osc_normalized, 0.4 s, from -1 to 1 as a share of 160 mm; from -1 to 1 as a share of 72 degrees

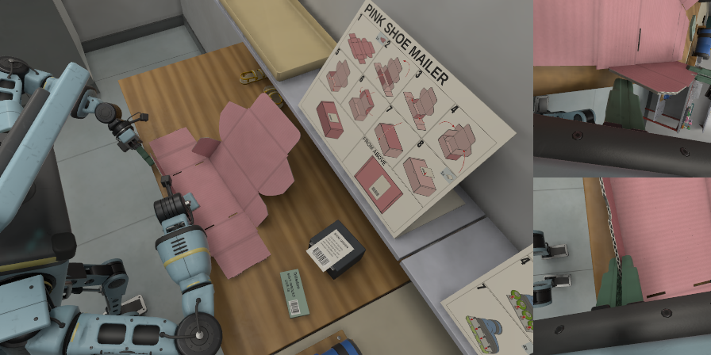R 428 -4 893, 12 45 -88, 98 11 18, 3. L 390 248 852, 32 -77 -55, -5 -59 81, 0. Base. Camera 422 -605 1905, 24 50 -84, 90 -43 0

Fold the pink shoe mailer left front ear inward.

[0.000, 0.000, 0.000, 0.000, 0.000, 0.000, 0.99, 0.296, -0.054, 0.057, -0.002, 0.018, -0.012, 0.99, 0.000, 0.000, 0.000]
